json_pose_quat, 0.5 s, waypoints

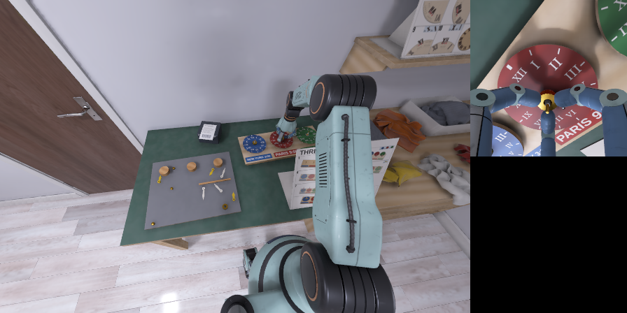R 591 -140 55, 1 0 -100, -95 -31 -1, 19, tips 0 -19 132, 15 8 132, -15 8 132. Base. Head -7 56. Camera 40 201 733, 56 -7 -83, -13 -99 0
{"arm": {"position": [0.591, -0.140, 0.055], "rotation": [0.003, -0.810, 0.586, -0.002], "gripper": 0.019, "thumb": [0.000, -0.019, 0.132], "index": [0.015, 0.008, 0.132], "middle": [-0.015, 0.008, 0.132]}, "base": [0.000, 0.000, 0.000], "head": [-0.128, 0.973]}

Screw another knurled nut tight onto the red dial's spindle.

{"arm": {"position": [0.591, -0.139, 0.054], "rotation": [0.002, -0.713, 0.701, -0.003], "gripper": 0.020, "index": [0.016, 0.008, 0.132], "middle": [-0.016, 0.008, 0.132]}}
